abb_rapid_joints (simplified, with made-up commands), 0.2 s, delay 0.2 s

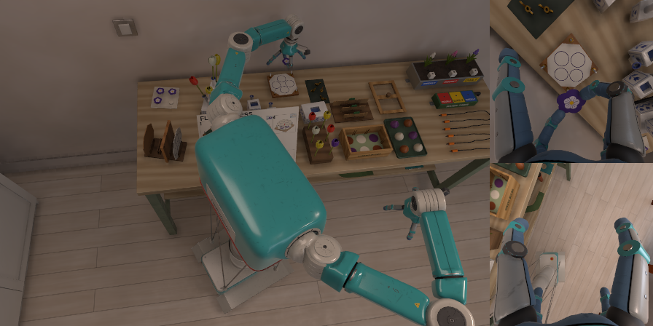R joints 84 85 -66 127 91 -82 -163, 419 -305 355, 34 -1 -94, -66 -71 -23, 126, tips 0 -80 119, 80 0 119, 0 80 119, -80 0 119. L joints 61 68 -62 54 -90 84 -107, 520 561 185, -1 0 -100, -27 -96 0, 34, tips 0 25 111, 90 0 114, 0 -22 111, -90 0 114. Torso joints 586. Base. Camera -265 -310 1390, 25 37 -89, 87 -50 4
T_ROB_R: MoveAbsJ [84.5,84.8,-66.0,127.0,90.5,-82.2,-162.7], v10, fine, tool0;
T_ROB_R: g_MoveTo 126.1;
T_ROB_R: Set_thumb [0.0,-79.8,118.8];
T_ROB_R: Set_index [80.1,0.0,118.9];
T_ROB_R: Set_middle [0.0,80.2,119.1];
T_ROB_R: Set_ring [-80.0,0.0,118.8];
T_ROB_L: MoveAbsJ [61.1,68.1,-62.1,54.3,-89.8,83.9,-107.4], v10, fine, tool0;
T_ROB_L: g_MoveTo 33.6;
T_ROB_L: Set_thumb [0.0,24.7,111.3];
T_ROB_L: Set_index [90.2,0.0,113.5];
T_ROB_L: Set_middle [0.0,-22.4,111.4];
T_ROB_L: Set_ring [-90.0,0.0,113.6];
Set_torso [585.8];
Set_base [0.0,0.0,0.0];

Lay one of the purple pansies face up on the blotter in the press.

T_ROB_R: MoveAbsJ [84.5,84.7,-66.0,126.8,90.5,-82.2,-162.8], v10, fine, tool0;
T_ROB_R: Set_thumb [0.0,-79.3,119.5];
T_ROB_R: Set_index [80.2,0.0,118.8];
T_ROB_R: Set_middle [0.0,81.1,118.7];
T_ROB_R: Set_ring [-79.8,0.0,119.5];
T_ROB_L: MoveAbsJ [51.2,64.0,-63.1,51.0,-90.2,72.8,-114.4], v300, fine, tool0;
T_ROB_L: g_MoveTo 29.9;
T_ROB_L: Set_thumb [0.0,23.3,110.8];
T_ROB_L: Set_index [90.1,0.0,113.6];
T_ROB_L: Set_middle [0.0,-20.2,110.7];
T_ROB_L: Set_ring [-89.8,0.0,114.0];
Set_base [-0.2,0.0,0.0];
